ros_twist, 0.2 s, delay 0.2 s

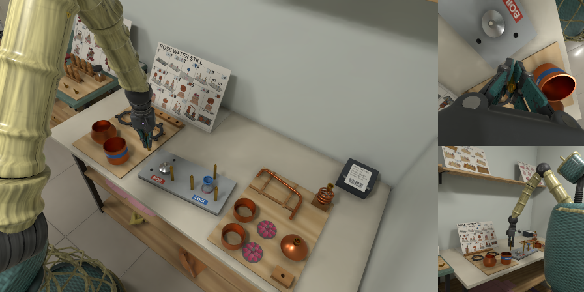R 604 -127 124, 0 1 -100, -57 82 1, 4. Base. Camera 30 -694 913, 63 28 -72, 46 -89 5

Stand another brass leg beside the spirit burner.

twist: {linear: {x: -0.034, y: -0.028, z: -0.061}, angular: {x: 0.01, y: 0.03, z: -0.04}}
gripper: {position: 0.000}
cmd_vel: {linear: {x: 0.000, y: 0.000}, angular: {z: 0.00}}
